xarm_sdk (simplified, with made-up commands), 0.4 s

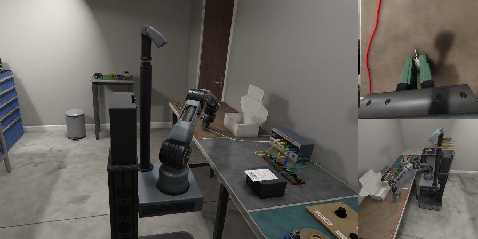R 375 498 21, -12 21 -97, 86 51 0, 10. Base. Camera -145 -886 598, 22 91 -35, 98 -21 6
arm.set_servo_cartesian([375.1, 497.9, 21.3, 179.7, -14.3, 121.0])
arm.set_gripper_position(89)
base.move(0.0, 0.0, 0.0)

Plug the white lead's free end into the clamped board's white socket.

arm.set_servo_cartesian([394.5, 450.0, 77.1, 179.6, -3.0, 123.9])
arm.set_gripper_position(2)
base.move(0.1, 0.0, 0.0)
